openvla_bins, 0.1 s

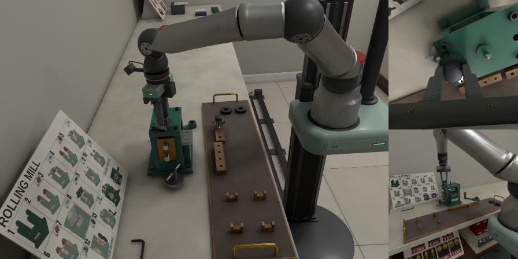R -92 -36 969, 7 83 56, 32 -55 77, 27. Base. Camera 718, -7 -83 -56

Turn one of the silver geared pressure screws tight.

128 128 128 131 163 152 0 128 128 128
